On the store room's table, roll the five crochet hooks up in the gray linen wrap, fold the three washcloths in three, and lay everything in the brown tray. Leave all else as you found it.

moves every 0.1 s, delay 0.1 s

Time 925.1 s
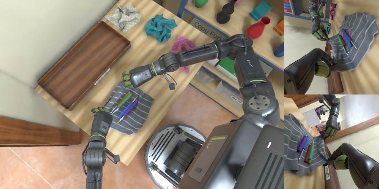C576 R483710320431572508440450437000t514543625i521552626m505548626r487547622l472549610e602681351 L454709284452575545443512419000t516458623i522445625m504446625r487450622l472448610e464686169

R491505508490497498500 L490505507496500494500
R491506508490497498500 L490506507496500494500
R491507508491497498500 L490507507495500494500
R492507507492497498500 L491507507496500494500
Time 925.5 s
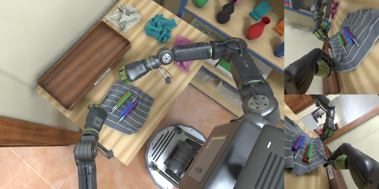C576 R479713324434575494441443443000t514543625i521552626m505548626r487547622l472549610e598687349 L449712287459582540444512418000t516458623i522445625m504446625r487450622l472448610e462685175

R493506506492498498500 L491506506496499495500
R494506505493498499500 L492506505497499496500
R494505505495498500500 L494505504498500497500
R495504504496498500500 L494504504498500497500
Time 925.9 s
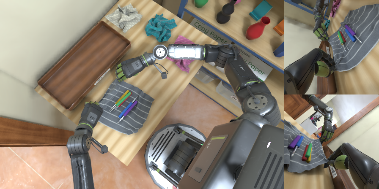C576 R475716327436575483442438448000t514543625i521552626m505548626r487547622l472549610e593692345 L445715290466587535446512417000t516458623i522445625m504446625r487450622l472448610e461685181

R495503504496499499500 L494503503498500497500
R496503503496499499500 L496503503498500498500
R496503503497498500500 L496503503499500499500
R497503502497498500500 L497503503499500498500
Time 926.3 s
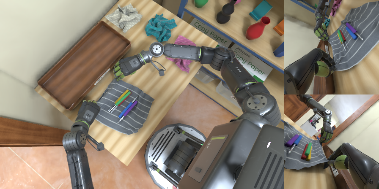C576 R473718328437574477442435450000t514543625i521552626m505548626r487547622l472549610e590695343 L443717291470590532446511417000t516458623i522445625m504446625r487450622l472448610e461685185

R497502503 L497502502
R498501502499500500500 L497501501
hold
L500499500500500500500
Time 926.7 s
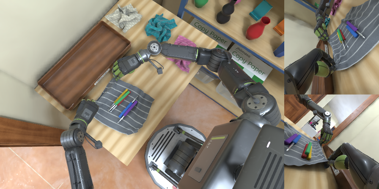C576 R472720330438573473443434451000t514543625i521552626m505548626r487547622l472549610e587696342 L441719293471591531446512416000t516458623i522445625m504446625r487450622l472448610e461685187

hold
hold
hold
hold
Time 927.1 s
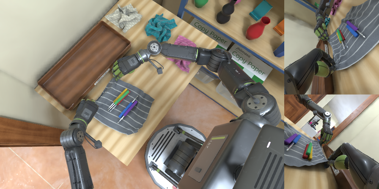C576 R472720330438573473443434451000t514543625i521552626m505548626r487547622l472549610e587696342 L441719293471591531446512416000t516458623i522445625m504446625r487450622l472448610e461685187

hold
R500499499500499501500
hold
R501499499500500500500
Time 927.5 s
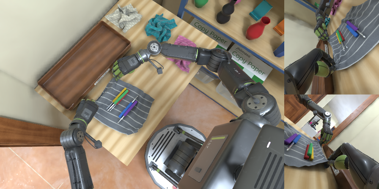C576 R471720330437573473444434451000t514543625i521552626m505548626r487547622l472549610e587697342 L441719293471591531446512416000t516458623i522445625m504446625r487450622l472448610e461685187

hold
R501498499501501500500 L502498498500500501500
R503495497505502501500 L504495497502500504500
R506493495509504502500 L506493495505500507500
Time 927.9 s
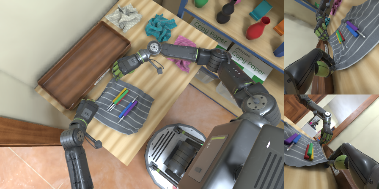C576 R471720329437573474443434451000t514543625i521552626m505548626r487547622l472549610e588696343 L441719293470590531446511416000t516458623i522445625m504446625r487450622l472448610e461685186

R507492494511505503500 L507492493506500507500
R507492494511505503500 L508492493506500507500
R506492494510504503500 L507492494506500508500
R506492494510504503500e510484509 L507494494505500508500
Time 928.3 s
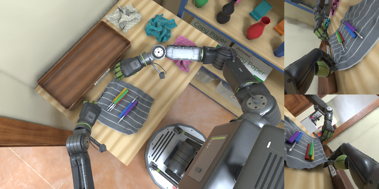C576 R474717328433574491442440445000t514543625i521552626m505548626r487547622l472549610e594693345 L444715290461583539445513417000t516458623i522445625m504446625r487450622l472448610e462686179

R507494494511504502500e509481510 L508494494505500507500
R507494494511503502500e507480510 L509495494506500507500
R507495493511503503500e505479510 L509495494506501508500
R507495492511503503500e505481509 L508496494506500508500
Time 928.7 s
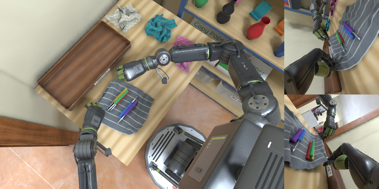C576 R476715326430571506441447439000t514543625i521552626m505548626r487547622l472549610e598684350 L447713288452575545444513418000t516458623i522445625m504446625r487450622l472448610e464687173

R507496492510502503500 L508496495505500507500
R507496493508502503500 L507497495505500506500
R507497493509502502500 L507497495505500507500
R507497493510503502500 L508497494505500507500
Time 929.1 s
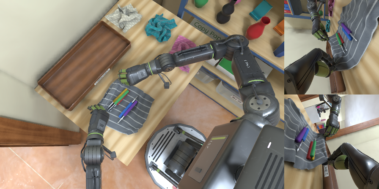C576 R479713324428567518441453434000t514543625i521552626m505548626r487547622l472549610e601686349 L449711287445566551442513420000t516458623i522445625m504446625r487450622l472448610e466690168

R507497493511503502500 L509497493505500507500
R508498494510502502500 L508498493505500507500
R508499494509501502500 L508499494504500506500
R507500494508501501500 L508501495503500505500
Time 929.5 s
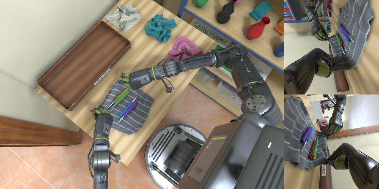C576 R482712322426561530440462430000t514543625i521552626m505548626r487547622l472549610e604694344 L452710284438556555441513420000t516458623i522445625m504446625r487450622l472448610e470693164

R507501494508501501500 L508501495503500504500
R507502495508501501500 L507502494503500504500
R507503494507501500500 L507503494503500504500
R507503494506501500500 L507503495502500503500
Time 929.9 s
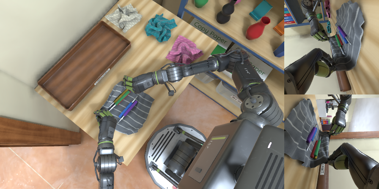C576 R485713320426556537439469427000t514543625i521552626m505548626r487547622l472549610e606698341 L455711282435550558440513421000t516457623i522445625m504446625r487450622l472448610e473696160

R507502494505501500500 L507503495501500502500
R506503495504501499500 L507504496501500502500
R505503496504501499500 L506504496
R505503496504501498500 L505503496
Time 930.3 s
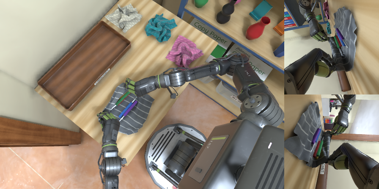C576 R487714318427554542438474426000t514543625i521552626m505548626r487547622l472549610e608700339 L458713280434547558440513421000t516457623i522445625m504446625r487450622l472448610e475698159

R505503496503501498500 L505504496
R505504496502500497500 L505505497500500499500
R505505496502500497500 L505505497499500498500
R504505497503500497500 L504504497498500498500
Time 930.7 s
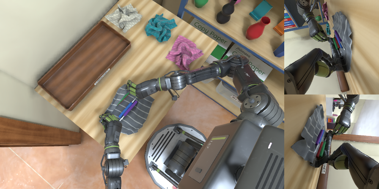C576 R489716316429555545437480425000t514543625i521552626m505548626r487547622l472549610e608701338 L459715279434547558440513421000t516457623i522445625m504446625r487450622l472448610e477699157

R504505497502500497500 L504505497498500498500
R504505497501499496500 L504505498498500497500
R503504497501499497500 L504505498498500497500
R502502499
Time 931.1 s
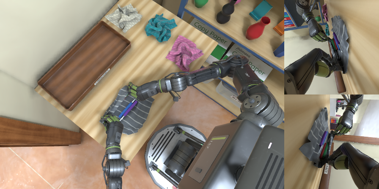C576 R490719315432557546436485424000t514543625i521552626m505548626r487547622l472549610e608701338 L461718278436551557440513421000t516457623i522444625m504446625r487450622l472448610e477699157

hold
hold
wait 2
R501499499 L501500499
R502500498 L502500498
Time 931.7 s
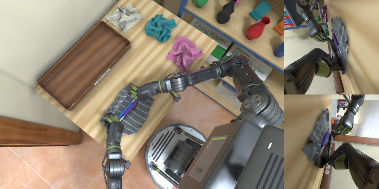C576 R491720315432557546437486424000t514543625i521552626m505548626r487547622l472549610e608701338 L461719278436552557440513421000t516457623i522444625m504446625r487450622l472448610e477699157

R503501497500500499500 L504501497499500499500
R504501497 L505502497
R504501498 L504502497499500499500
R504501498499500500500 L504502497499500499500
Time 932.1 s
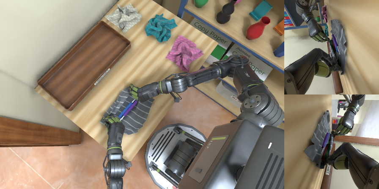C576 R492721314433558546436487424000t514543625i521552626m505548626r487547622l472549610e608702338 L463720277437553556440513421000t516457623i522444625m504446625r487450622l472448610e478699156

R503500498 L504502497499500499500
R503500498500500499500t503516494 L503502498
Rt502511496i500492497m500499498r500502500l500502500 Lt500494498i499506498m501502499r500499500l500498500
R501500500500500500500t502502498i500499499m499504499r500506500l500505500 L501499499t499500500i499503499m501500500r500496500l500495500
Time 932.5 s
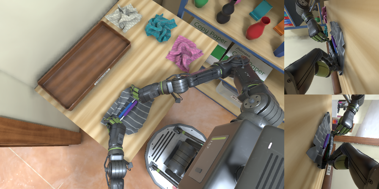C576 R493721313433559546436487424000t514543625i521552626m505548626r487547622l472549610e609702338 L464721276437555556441513421000t516457623i522444625m504446625r487450622l472448610e478699155

Rt501496499i500503499m499508500r500508500l500506500 Lt499504501i499500500m500499500r500494500
R501499500t501496500i500506500r500507500l500506500 Lt499505502m500499500l500495500
Rt502497500i500506499l500505500 Lm500499500
Ri500504499
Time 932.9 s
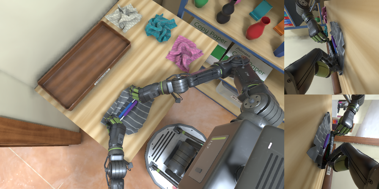C576 R493721314433559546436486424001t514539624i521555626m504555625r487555622l473555609e609702338 L464721276437555556441513421002t515462624i521444625m504445625r487444622l472443610e478699155

Ri500500499
Rt500498500i500501500m500502500r500502500l500503500 Lt500502500i500498500m500498500r500498500l500498500
Ri500500501
Rr500502500
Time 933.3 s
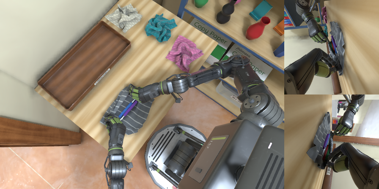C576 R493721314433559546436486424005t515537624i521557625m504557626r487557622l473559609e609702338 L464721276437555556441513421005t515463625i521444625m504443625r487443622l472441610e478699155

hold
Rt500498500i500502500m500502500r500503500l500502500 Lt500502500i500497500m500497500r500497500l500497500
hold
R501499500t500498500
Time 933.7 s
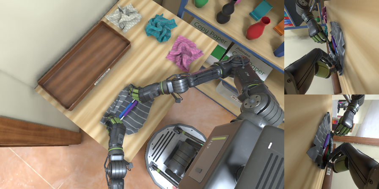C576 R493721314433559546436486424008t515535624i521558626m504559626r487559622l473561609e609702338 L464721276437555556441513421009t515465625i521441625m504441625r487441622l472439610e478699155

hold
Rt500497500i500503500m500503500r500502500l500503500 Lt500503500i500497500m500497500r500497500l500497500
hold
Rr500502500
hold
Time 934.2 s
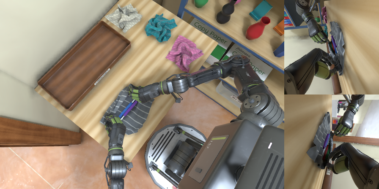C576 R493721314433559546436486424015t515532624i521562626m504562626r487562622l473565610e610701338 L464721276437555556441513421017t514469625i521437625m504437625r487437622l472435610e478699155

R501499500t500498500i500502500m500502500r500503500l500502500 Lt501503500i500498500m500498500r500498500l500498500
Rr500502500
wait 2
Rt500498500i500501500m500501500r500502500l500502500 Lt500501500i500498500m500498500r500498500l500498500
hold
R501499500i500501500r500501500
hold
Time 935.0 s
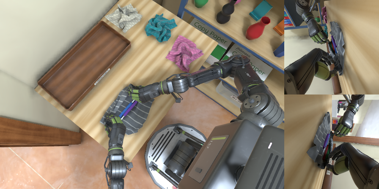C576 R493721314433559546436486424021t515528624i521565626m504565626r487566622l473568610e610701338 L464721276437555556441513421024t515472625i521434625m504434625r487433622l472431610e478699155

hold
hold
R504496501499500498500i500501500m500501500r500501500 L502495497499500498500t500501500
R507492502498500497500t500499500i500502500m500502500l500501500 L503490494497500497500t500502500i500499500m500499500r500499500l500499500
R510488502496500496500 L505487491495500495500
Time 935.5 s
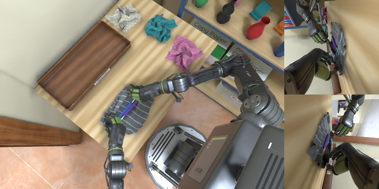C576 R494720314434560545436487424022t515528624i521565626m504565626r487566622l473568610e610700338 L464720275438557555441513420024t515472625i521433625m504433625r487433622l472431610e478698155

R512487502495500494500t500498500i500502500m500502500r500502500l499502500 L506486489494500494500t500502500i500498500m500498500r501498500l500498500
R512487499494499491500 L508486490492500492500
R512488496493499489500t501498500i500501500m500502500r500502500l500502500 L510488492491501490500t500502500i500498500m500498500r500498500l501498500
R511490492492499488500 L512491494490501488500
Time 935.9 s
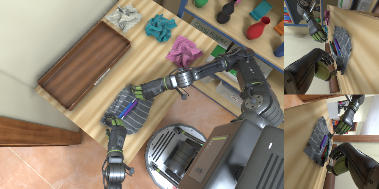C576 R500715314442572538435488425026t515526624i521568626m504568626r487568622l472570610e610692345 L468714271446570548442511419029t515475625i521431625m504431625r488431622l472429610e472690155

R510492490491499487500i500501500 L514493495489501487500t500502500l500498500
R509493489491499486500t500499500 L514493497488501487500m500499500
R508493489490499486500i500501500r500501500l500501500 L513493498488501487500i500499500m500499500r500499500
R507495489490499486500 L513495499489501487500
